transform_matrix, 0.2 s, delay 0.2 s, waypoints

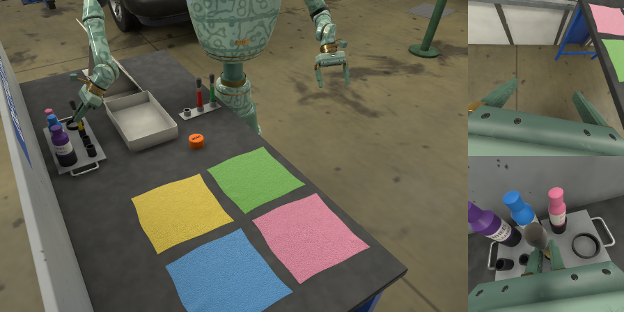R 297 -698 108, 21 -68 -71, -96 -28 -2, 14. L 382 328 158, 64 0 -77, 0 -100 0, 110. Base. Camera 1547 -421 885, -73 20 -65, 26 96 0
right matrix: 0.189 -0.959 0.211 0.297 -0.681 -0.283 -0.676 -0.698 0.708 -0.016 -0.706 0.108; gripper: 0.014
left matrix: 0.766 0.001 0.643 0.382 0.001 -1.000 0.001 0.328 0.643 0.000 -0.766 0.158; gripper: 0.110
base: 0.000 0.000 0.000

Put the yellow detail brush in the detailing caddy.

right matrix: 0.192 -0.958 0.215 0.297 -0.678 -0.288 -0.676 -0.697 0.710 -0.016 -0.704 0.099; gripper: 0.010
left matrix: 0.770 -0.005 0.638 0.381 -0.005 -1.000 -0.002 0.328 0.638 -0.002 -0.770 0.159
base: 0.000 0.000 -0.001
